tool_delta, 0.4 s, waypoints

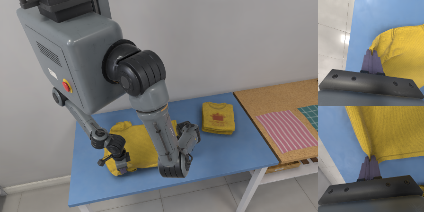R 92 1046 725, 0 100 -1, -20 1 98, 4. L -221 1006 612, 0 100 -1, -31 1 95, 4. Base. Camera 1895, -3 68 73, 100 4 0

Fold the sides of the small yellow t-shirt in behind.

R500518491509500500496 L494542478509500506498 B500500500
